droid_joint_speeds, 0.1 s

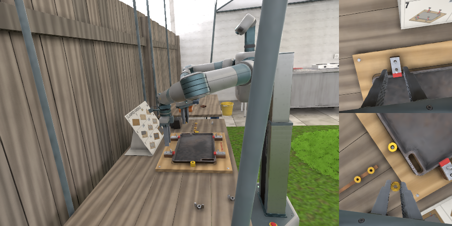R joints 87 28 -106 118 -101 77 -47, 488 -86 885, -1 -1 -100, 66 75 -1, 23. L joints 89 53 -107 111 83 -73 -120, 549 302 889, 0 0 -100, 1 -100 0, 38. Torso joints 750. Base. Camera 299 1376 1372, 20 -94 -27, -98 -18 -8

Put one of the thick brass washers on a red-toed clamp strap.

[0.01, -0.61, 0.05, -0.66, 0.17, 0.00, -1.37, 0.88, 0.00, 0.00, 0.00, 0.00, 0.00, 0.00, 0.00, 0.70, 0.001, 0.000, 0.000, 0.00]
